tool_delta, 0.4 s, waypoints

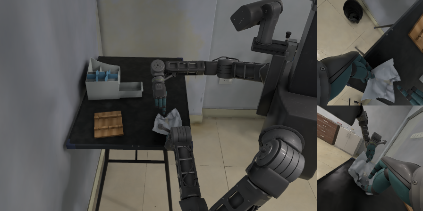R 40 904 1127, 11 93 -35, -3 -35 -94, 12, tips 14 28 123, 15 65 125, 6 44 74, -10 40 66. L 71 911 969, 7 26 96, 23 -94 23, 0, tips 18 -46 125, 22 -58 128, 5 -38 121, -13 -47 122. Base. Camera 1737, 1 61 79, 100 -2 0

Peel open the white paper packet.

R500515502533493505499t500500501i500500500m500500500r500500500 L500500500t504455470i495536482m501505497r500500500 B500500500
